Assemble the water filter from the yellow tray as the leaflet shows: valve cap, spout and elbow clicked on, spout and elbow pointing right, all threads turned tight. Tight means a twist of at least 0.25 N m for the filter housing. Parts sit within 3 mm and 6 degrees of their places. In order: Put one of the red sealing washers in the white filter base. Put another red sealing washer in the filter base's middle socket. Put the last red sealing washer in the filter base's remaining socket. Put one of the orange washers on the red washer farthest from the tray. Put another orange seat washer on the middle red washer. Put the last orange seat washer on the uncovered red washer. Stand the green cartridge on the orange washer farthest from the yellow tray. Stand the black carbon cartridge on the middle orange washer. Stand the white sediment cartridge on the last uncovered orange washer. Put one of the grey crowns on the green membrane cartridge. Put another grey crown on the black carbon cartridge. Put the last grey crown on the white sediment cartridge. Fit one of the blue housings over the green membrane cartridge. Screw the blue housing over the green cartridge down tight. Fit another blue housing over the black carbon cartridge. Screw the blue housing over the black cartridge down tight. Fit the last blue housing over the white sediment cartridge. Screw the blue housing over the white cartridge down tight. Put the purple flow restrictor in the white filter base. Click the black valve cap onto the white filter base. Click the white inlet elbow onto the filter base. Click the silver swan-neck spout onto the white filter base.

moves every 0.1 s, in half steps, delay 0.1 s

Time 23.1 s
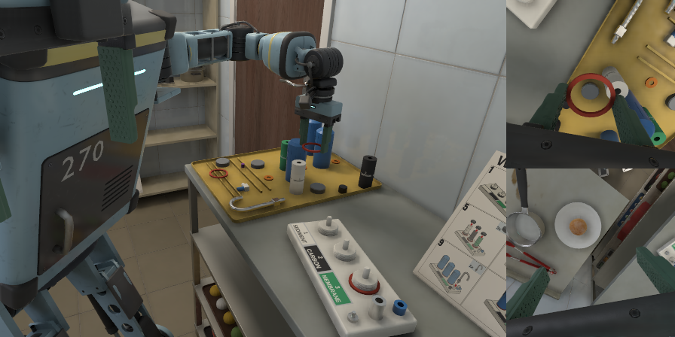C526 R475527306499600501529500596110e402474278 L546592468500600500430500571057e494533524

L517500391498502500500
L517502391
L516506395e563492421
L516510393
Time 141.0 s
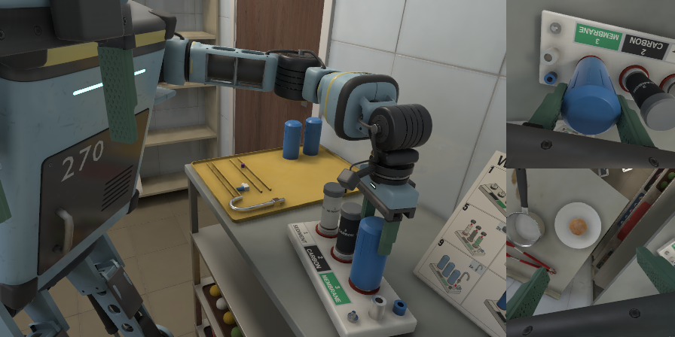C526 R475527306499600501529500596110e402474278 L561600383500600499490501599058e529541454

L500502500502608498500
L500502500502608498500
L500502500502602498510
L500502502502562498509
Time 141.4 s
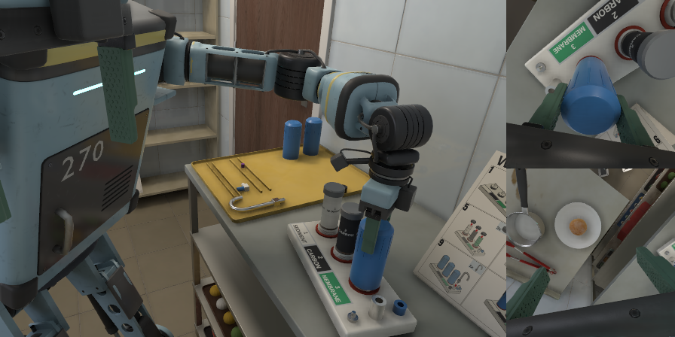C526 R475527306499600501529500596110e402474278 L561600383499600499566501575058e529541454

hold
hold
L500500498500492500500
L500500498500456500500e500492498
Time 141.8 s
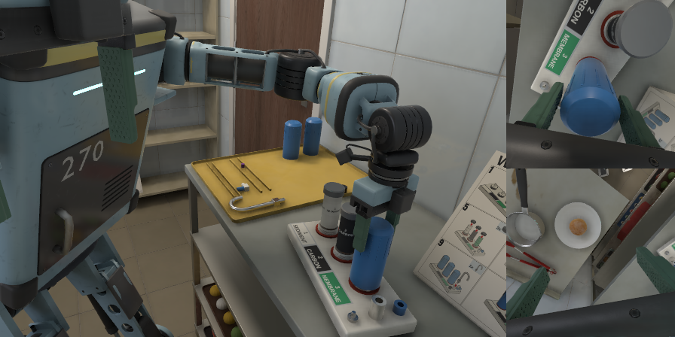C526 R475527306499600501529500596110e402474278 L561600383500600500584500554067e529540454

L500500500500414500500
L500498500500396498500
L500500502500394498500
L500500502500394500500
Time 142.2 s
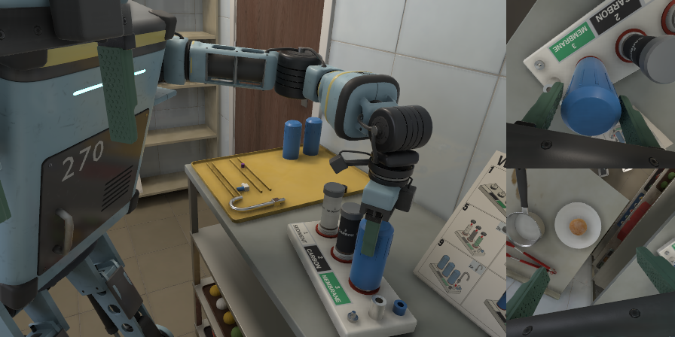C526 R475527306499600501529500596110e402474278 L561600383500600500545500590067e529540453

L502500500498394500500
L500500500498394500500
L500500500500392500500
L500500500500392500500
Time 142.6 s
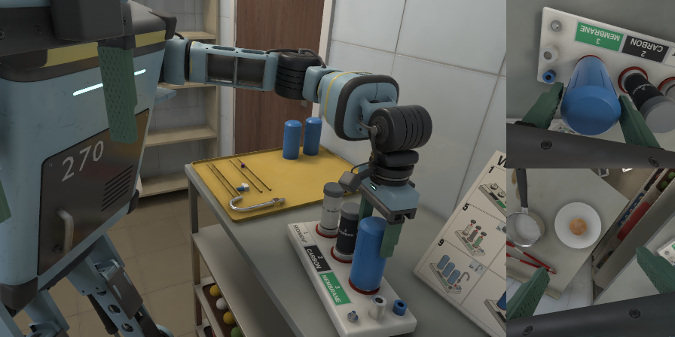C526 R475527306499600501529500596110e402474278 L561600383500600500466500594067e529540454

L500500500498394498500
L500502502500394498500
L500500502500396500500
L498500500498394500500
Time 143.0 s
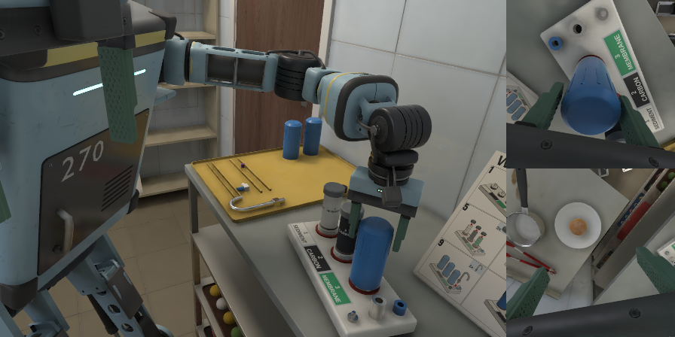C526 R475527306499600501529500596110e402474278 L561600384500600500408500539067e529541454

L498500500498392500500
L500500500500392500500
L500500500500394498500e500496498
L498500498500394498500
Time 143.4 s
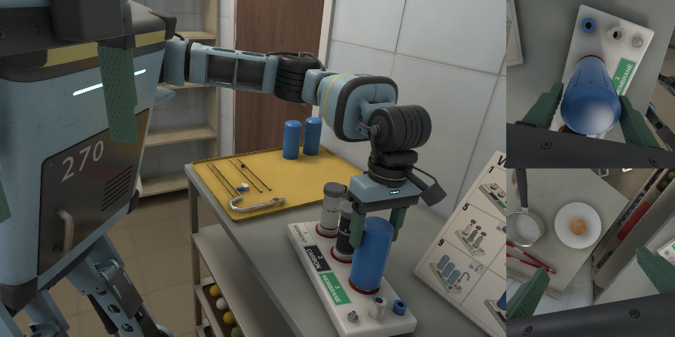C526 R475527306499600501529500596110e402474278 L561600384500600500408500460067e529542454

L500500500500394500500
L500500500498394500500
L500500500498394498500
L500500500500394500500
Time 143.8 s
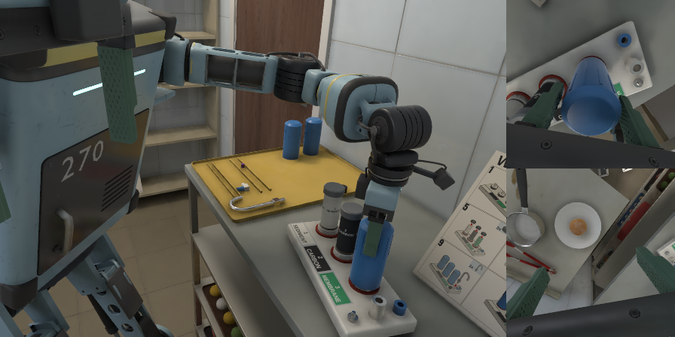C526 R475527306499600501529500596110e402474278 L561600383500600500466500406067e529542454

L500500498500394500500
L500500498500394500500
L500502500500394500500
L500502500500394500500
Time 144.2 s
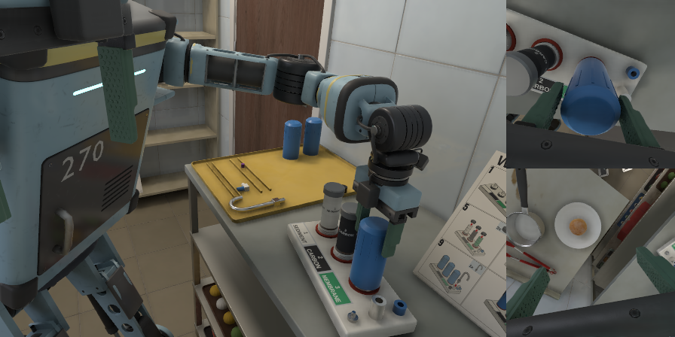C526 R475527306499600501529500596110e402474278 L561600383500600500545500411067e529543453

L500500500500394498500
L500498500500394498500e500498500
L500500500498400500500
L500500500498438500500
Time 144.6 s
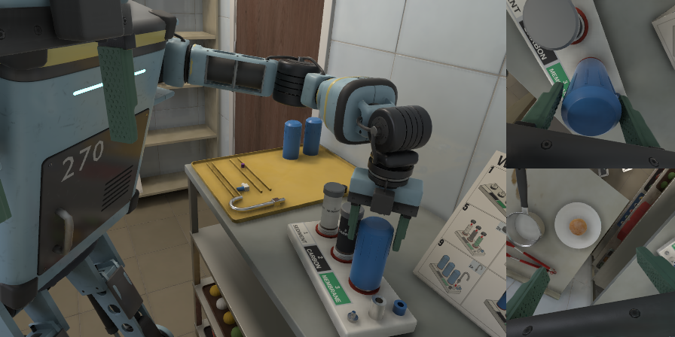C526 R475527306499600501529500596110e402474278 L561600383500600500596500471067e528544453

L500500500500478500500
hold
L500500500500502500480
hold
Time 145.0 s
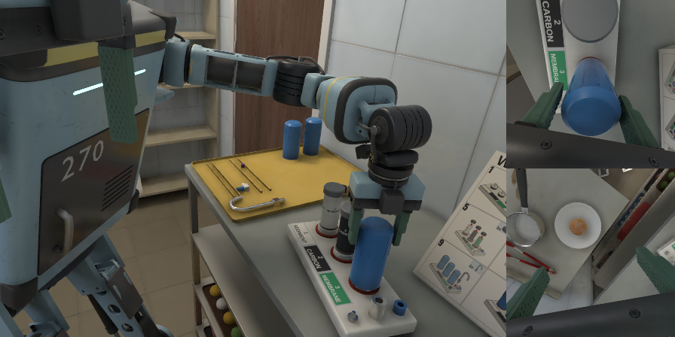C526 R475527306499600501529500596110e402474278 L561600383500600500600500499067e528544453

L500500500500500500500
hold
L500500500500508500500
L500500500500544500500
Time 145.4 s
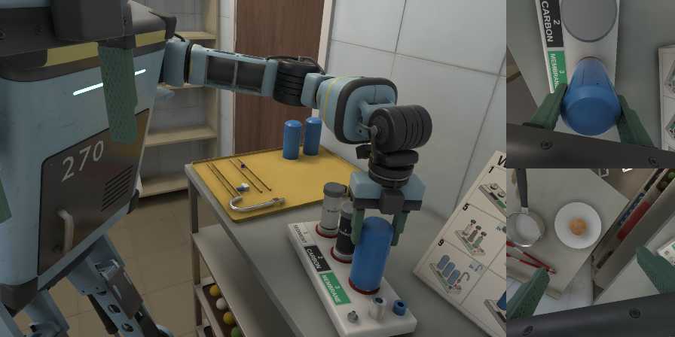C526 R475527306499600501529500596110e402474278 L561600383500600500600500498057e528544454

L500502500502584500500
L498502500502600500500
L498502500502604500500
L498502502502604500500
